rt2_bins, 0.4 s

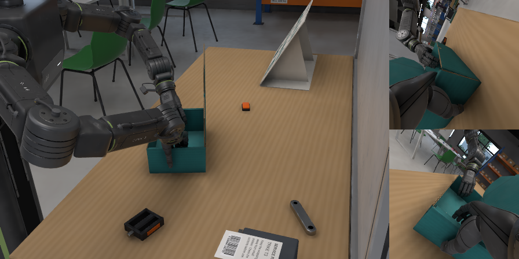R 451 -131 39, 1 9 -100, 9 99 9, 53, tips 13 9 105, 18 74 106, 3 76 105, -10 75 102, -23 74 92. L 454 81 19, 36 -5 -93, -2 100 -6, 17, tips 13 -24 105, 17 -54 105, 3 -54 105, -11 -55 102, -23 -57 92. Base. Camera 541 -1119 664, -2 88 -48, 100 0 -4

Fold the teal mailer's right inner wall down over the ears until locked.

0 128 125 123 100 130 128 126 128 132 127 128 125 128 128 124 128 128 127 128 128 123 128 128 128 128 128 128 128 200 128 128 128 128 128 128 128 128 128 128 128 128 128 128 128 128 128 128
